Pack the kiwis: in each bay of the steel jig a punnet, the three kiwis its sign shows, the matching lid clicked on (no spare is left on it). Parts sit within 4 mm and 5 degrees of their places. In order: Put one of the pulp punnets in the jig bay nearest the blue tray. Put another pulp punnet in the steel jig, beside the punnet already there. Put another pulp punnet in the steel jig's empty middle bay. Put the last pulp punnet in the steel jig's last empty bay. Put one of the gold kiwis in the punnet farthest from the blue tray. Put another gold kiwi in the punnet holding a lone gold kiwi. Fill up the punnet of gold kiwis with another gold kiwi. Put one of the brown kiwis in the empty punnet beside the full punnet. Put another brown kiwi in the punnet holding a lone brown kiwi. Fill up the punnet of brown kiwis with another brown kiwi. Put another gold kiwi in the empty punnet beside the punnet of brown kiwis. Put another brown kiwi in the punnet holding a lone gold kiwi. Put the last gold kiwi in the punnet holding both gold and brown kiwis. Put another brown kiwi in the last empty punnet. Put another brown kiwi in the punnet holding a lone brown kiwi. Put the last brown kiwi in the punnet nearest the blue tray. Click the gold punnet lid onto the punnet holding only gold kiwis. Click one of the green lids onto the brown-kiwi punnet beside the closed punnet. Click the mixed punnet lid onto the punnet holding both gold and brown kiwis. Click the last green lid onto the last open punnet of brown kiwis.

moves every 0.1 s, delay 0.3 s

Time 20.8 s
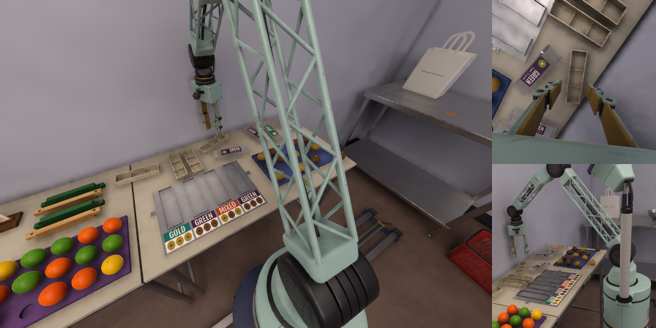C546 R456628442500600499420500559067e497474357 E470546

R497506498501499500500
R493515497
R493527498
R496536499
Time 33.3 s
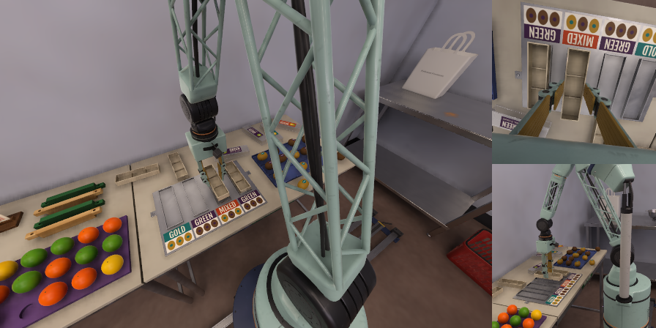C546 R467642364499600501413500450052e500453319 E470546

hold
R500505500
R500509500
R500511500
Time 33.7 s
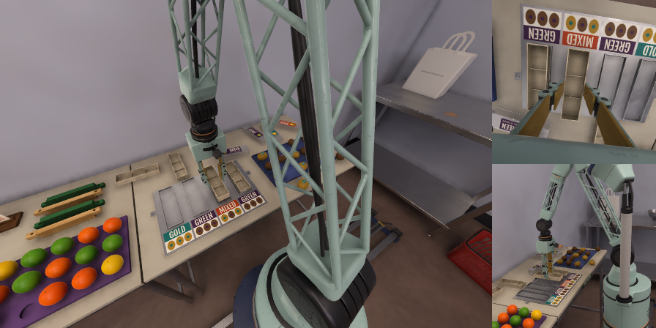C546 R467643364500600500413500451052e499453320 E470546

R500509500
R499507501
R500505500500500500514
R500502500
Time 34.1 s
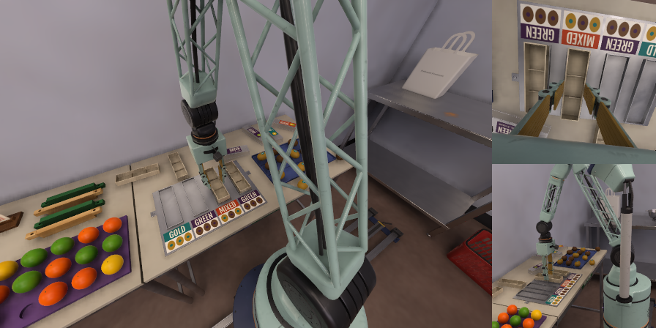C546 R467646364500600500413500451052e497455323 E470546

hold
hold
hold
hold
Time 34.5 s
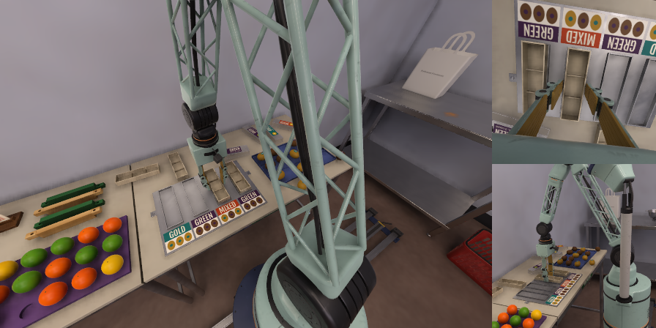C546 R467648364500600500413500451066e496456325 E470546

R500491500
R498482501
R489474506
R476473514
R466478520500499500500
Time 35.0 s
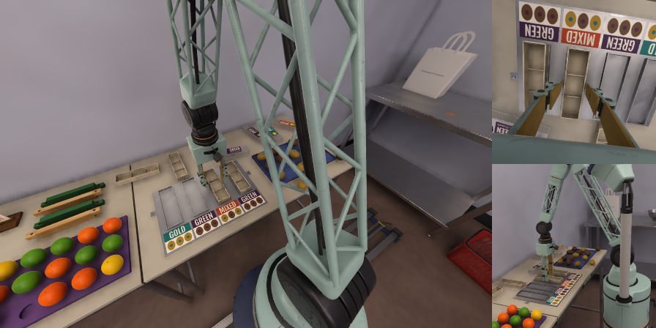C546 R467647364500600500413500451066e497455323 E470546

R458488525
R455496527
R454499527500499500500
R454501526
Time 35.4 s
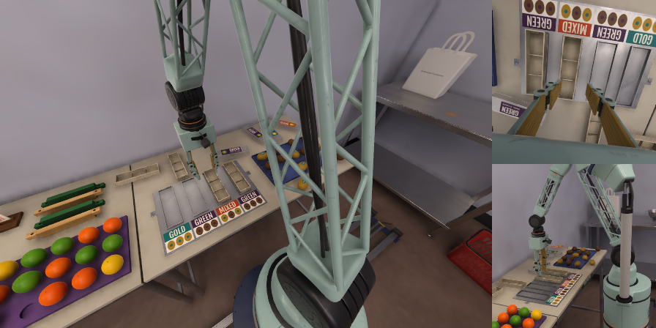C546 R455635371500600501413500450066e498453318 E470546

R454502527
R455501527
R456502526501499502500
R461506523
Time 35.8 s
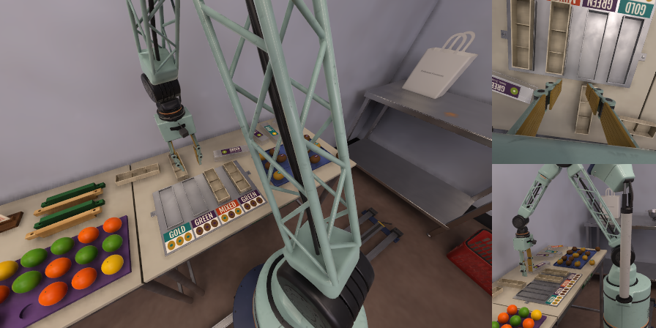C546 R435634382502600499414501450066e487459325 E470546

R468509519
R480510512
R491510505
R497506502
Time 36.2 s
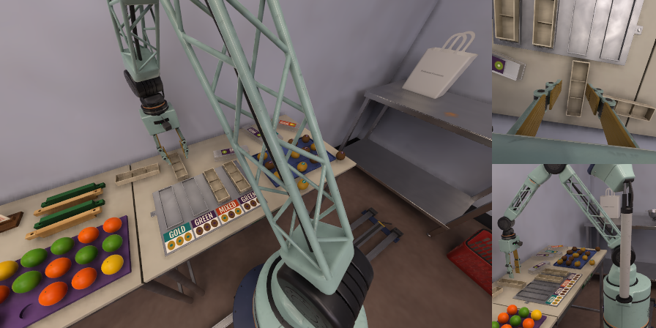C546 R419635392502600499414501449066e476468332 E470546

R499504501
hold
hold
hold
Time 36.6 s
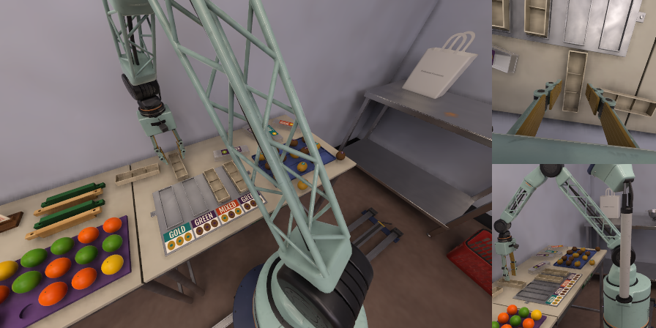C546 R413639395501600500414501449066e471471336 E470546

R500507500
R500514500500499500500
R500520500
R500520500
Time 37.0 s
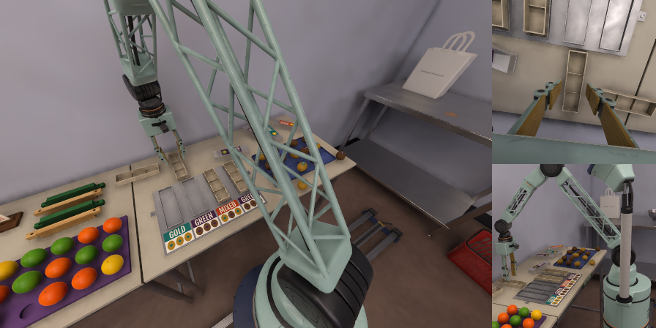C546 R413639395500600500414500449066e471471336 E470546

R500516500
R500510500
hold
hold
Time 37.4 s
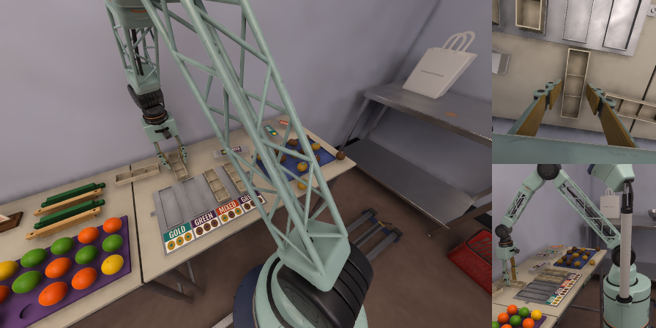C546 R413648395501600500415500448066e468475339 E470546

hold
R500500500500500500484
hold
hold
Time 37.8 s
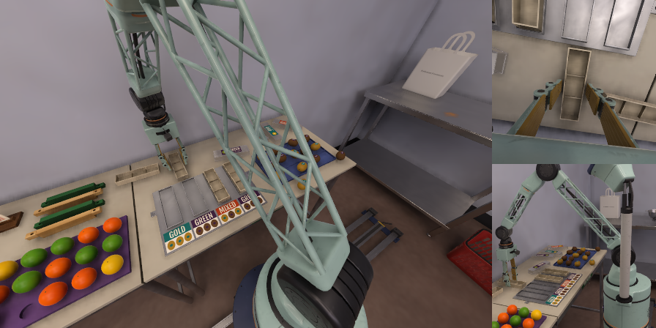C546 R413649395500600500414500448066e467476340 E470546

hold
hold
hold
R500492500500500500497
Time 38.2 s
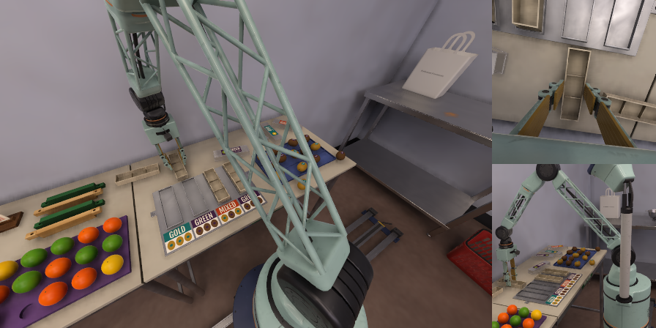C546 R413649395500600500414500448052e467476340 E470546

R501483499
R504473494
R509469487
R518475475500501500500
R524487465
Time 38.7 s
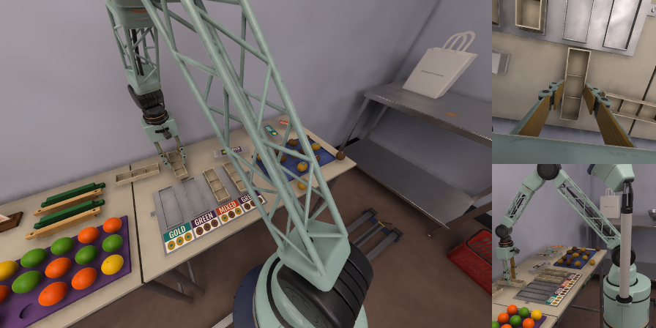C546 R413646395500600500414500448052e469474338 E470546

R527496460
R528499459499501499500
R528500459
R528500460
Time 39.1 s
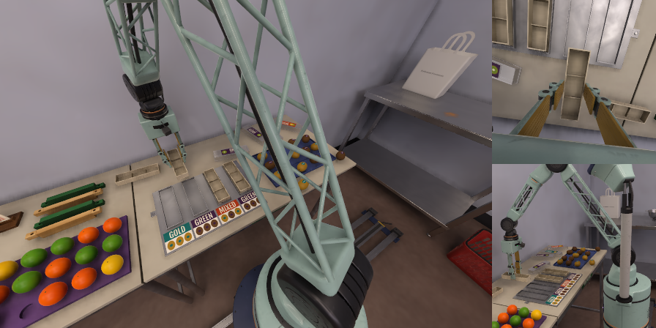C546 R419636387499600501414500449052e478464328 E470546

R528502460498500499500
R527506461498501499500
R523510467
R517513475
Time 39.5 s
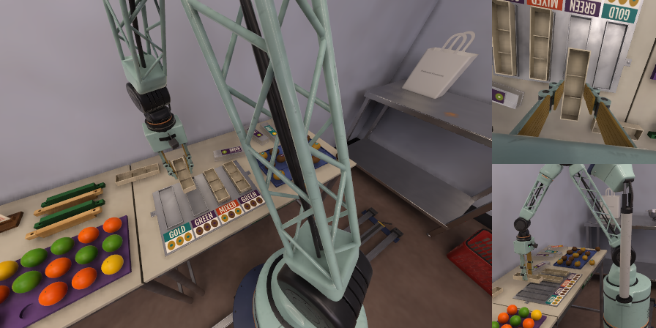C546 R433635367499600502414500450052e485457317 E470546

R510514486
R504511494
R500506499
R500503500
